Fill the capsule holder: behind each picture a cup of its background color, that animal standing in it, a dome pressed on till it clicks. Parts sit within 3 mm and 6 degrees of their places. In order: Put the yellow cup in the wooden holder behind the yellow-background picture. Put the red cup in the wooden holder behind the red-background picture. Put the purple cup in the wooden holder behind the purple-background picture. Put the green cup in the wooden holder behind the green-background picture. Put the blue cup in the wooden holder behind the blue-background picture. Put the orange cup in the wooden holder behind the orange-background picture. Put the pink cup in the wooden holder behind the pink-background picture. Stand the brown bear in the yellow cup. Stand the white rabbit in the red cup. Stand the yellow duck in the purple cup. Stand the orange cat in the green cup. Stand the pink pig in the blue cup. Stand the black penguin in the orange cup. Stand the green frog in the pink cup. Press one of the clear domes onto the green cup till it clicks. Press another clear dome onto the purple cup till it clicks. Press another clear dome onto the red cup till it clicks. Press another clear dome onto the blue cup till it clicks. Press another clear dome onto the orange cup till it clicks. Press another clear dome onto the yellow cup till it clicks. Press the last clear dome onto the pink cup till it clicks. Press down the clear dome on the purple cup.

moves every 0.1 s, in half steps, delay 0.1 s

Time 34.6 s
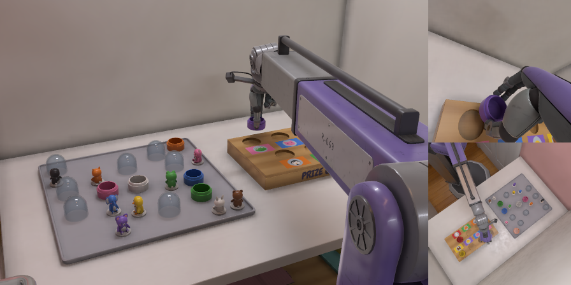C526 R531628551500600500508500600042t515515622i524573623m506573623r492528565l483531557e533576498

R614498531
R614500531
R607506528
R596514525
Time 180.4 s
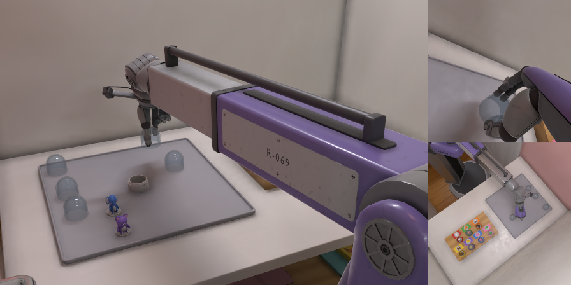C526 R461626522500600500503500600043t515515622i524572623m507573623r492529569l484530559e477575473

R615486518500504500500
R615486518
R615486518500504498500r500500497
R615486518500504498500
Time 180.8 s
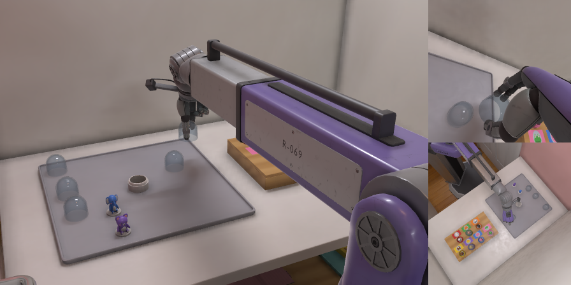C526 R485624526499600500505500600043t515515622i524572623m507573623r492529566l483531557e498573475

R615488518500504500500
R617488518500504500500
R615486516
R615486516500504498500
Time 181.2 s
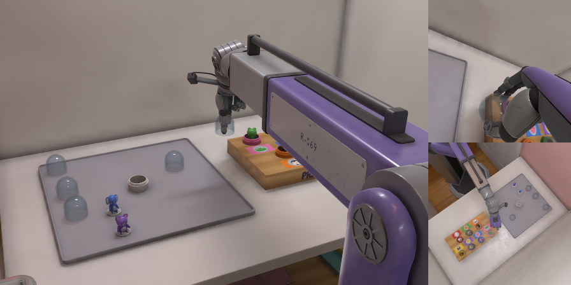C526 R508622530499600500508500600043t515515622i524572623m507573623r492528565l483531557e517571478

R615486518
R615486518502504500500
R617486518502504500500
R615488516
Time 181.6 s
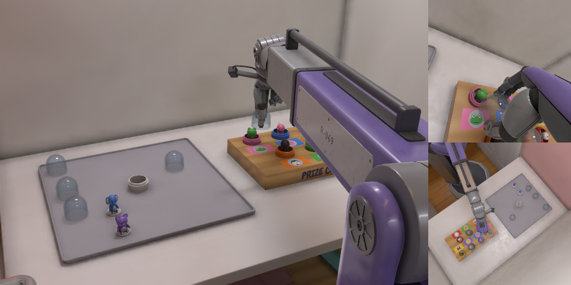C526 R532619534499600500510500600043t515515622i524572623m507573623r492528565l483531557e536568481

R615488518500504498500
R613486519
R613486517500504500500
R615490516500504500500
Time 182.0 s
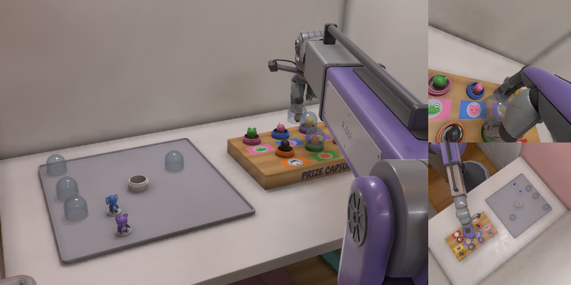C526 R555617538500600500512500599043t515515622i524572623m507573623r492528565l483531557e556566485

R615494516
R605508517501504498500
R587524512
R555532508
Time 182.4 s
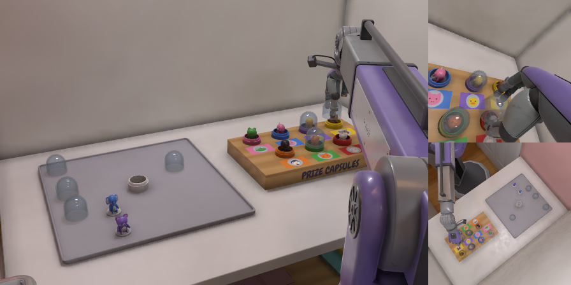C526 R578616541500600500514500599043t515515622i524572623m507573623r492528565l483531557e575566489

R525530502
R506518501
hold
hold
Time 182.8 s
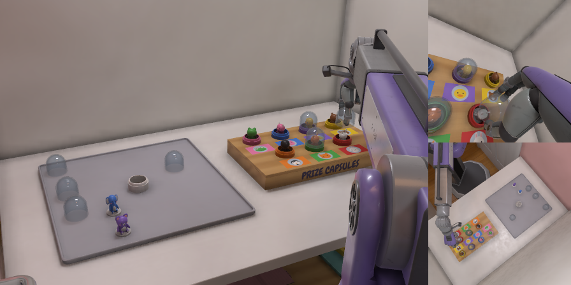C526 R586622543500600500515500599043t515515622i524572623m507573623r492528565l483531557e581571490

hold
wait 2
R496498499
hold
hold
